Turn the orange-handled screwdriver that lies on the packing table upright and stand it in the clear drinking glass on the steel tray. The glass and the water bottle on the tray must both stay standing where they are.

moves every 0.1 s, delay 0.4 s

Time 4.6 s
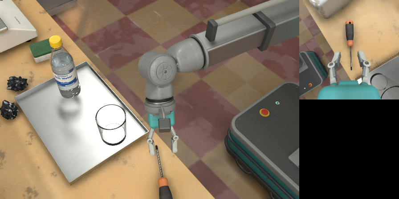C553 R506675340508583445401500486039e525633379

R500505501e500505500
hold
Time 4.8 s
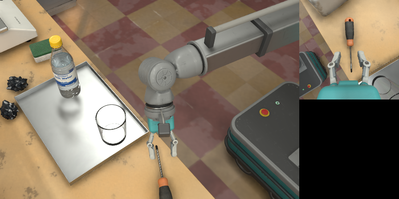C553 R506679340508582444401500486039e525638379

hold
hold
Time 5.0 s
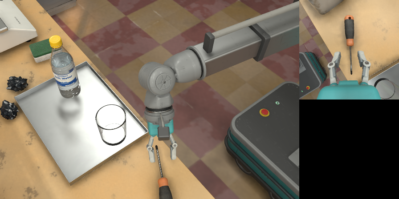C553 R506683340508582443401500486039e525642379

R500504500e500504500
R500511500e500512500
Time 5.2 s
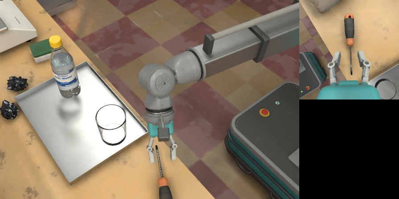C553 R506684341508582443401500486039e525643379

R500520500e500518499
R500525500e500522498
R500527500e500523498
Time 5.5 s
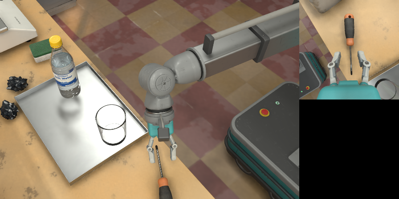C553 R506683341508582443401500486039e525643379

R500525500e500522499
R500519500e500521501
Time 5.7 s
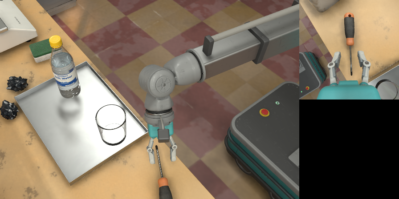C553 R506686341508582443401500486039e525646379

R500510500e500512501
hold
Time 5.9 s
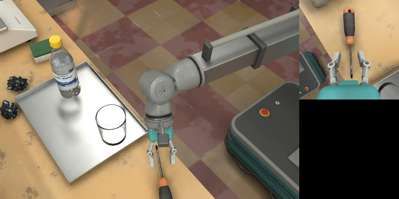C553 R506691341508582444401500486039e525651379

hold
hold
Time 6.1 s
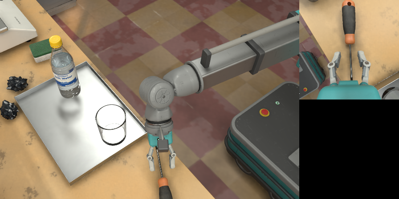C553 R506696340508583444401500486039e525656379

R500500500
R500500500500500500461
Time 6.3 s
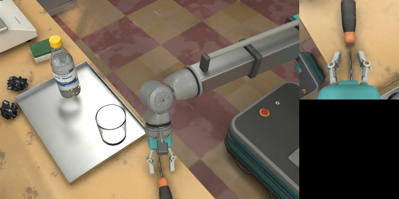C553 R506699340508582443401500486039e525659379

hold
hold
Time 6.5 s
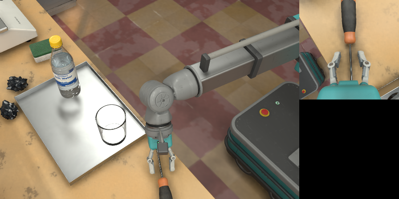C553 R506698340508582443401500486039e525658379

hold
hold
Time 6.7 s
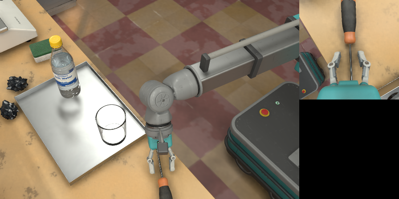C553 R506698340508582443401500486039e525658379

hold
hold
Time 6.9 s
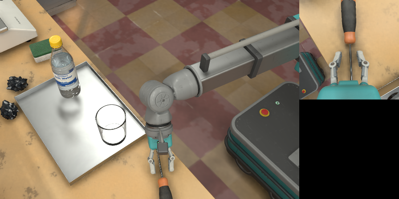C553 R506698340508582443401500486031e525658379

hold
hold
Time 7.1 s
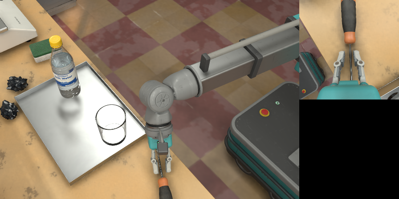C553 R506698340508582443401500486015e525658379

hold
hold
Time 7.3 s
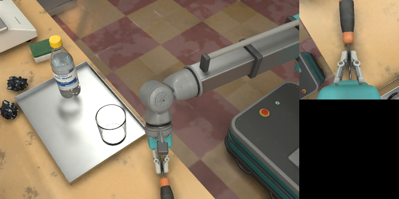C553 R506698340508582443401500486006e525658379

hold
R500499500
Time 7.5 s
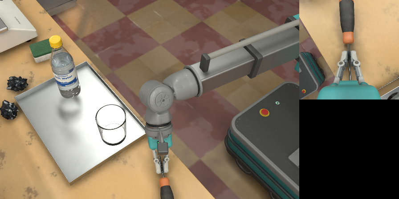C553 R506698340508582443401500486005e525658379

R500496500e500496500
R500490500e500490500
R500483500e500484500
R500478500e500480501
R500474500e500478502
